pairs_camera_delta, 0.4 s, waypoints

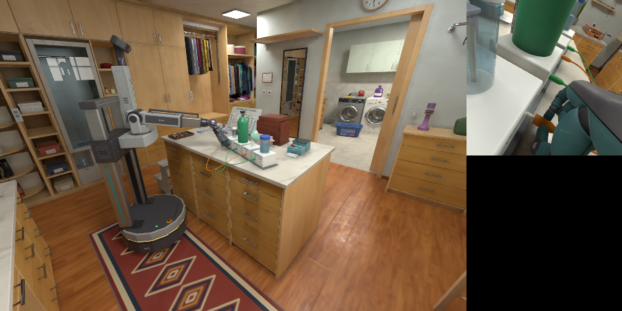R -52 -76 1643, 25 83 50, 53 32 -79, 0, tips 19 36 104, 19 60 105, 7 32 69, -8 29 64, -17 31 56. Base. Camera 1475, -3 -92 -39

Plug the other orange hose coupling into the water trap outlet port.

position x=+4 y=-2 z=+2 rotation rx=+0.0 ry=-0.2 rz=+0.1 grip=+1 thumb thumb_x=+0 thumb_y=+15 thumb_z=-10 index index_x=+4 index_y=-17 index_z=-12 middle middle_x=+0 middle_y=+1 middle_z=+1 ring ring_x=+0 ring_y=+0 ring_z=-1 little little_x=+1 little_y=+0 little_z=+1
